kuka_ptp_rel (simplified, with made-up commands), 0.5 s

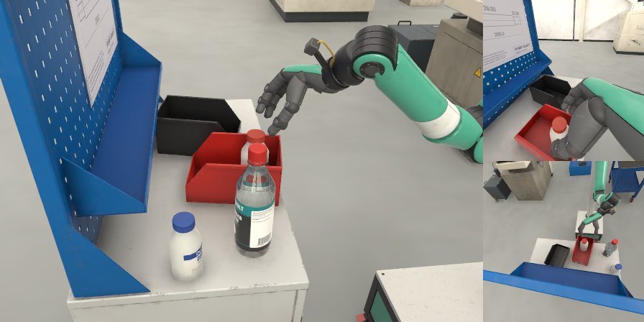R joints -8 25 105 -41 -98 89, 740 -46 211, 54 2 -84, 5 -100 1, 70, tips 21 13 153, 30 103 155, 6 103 154. Camera 905 718 631, -11 -82 -57, -99 12 2

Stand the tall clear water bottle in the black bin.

PTP_REL {A1 -8.98, A2 -1.10, A3 5.74, A4 0.15, A5 -2.42, A6 -2.46}
GRIP(106.0)
SET_thumb({thumb_x -0.1, thumb_y -12.9, thumb_z 0.1})
SET_index({index_x 0.1, index_y 12.2, index_z 0.2})
SET_middle({middle_x -0.1, middle_y 13.1, middle_z 0.1})
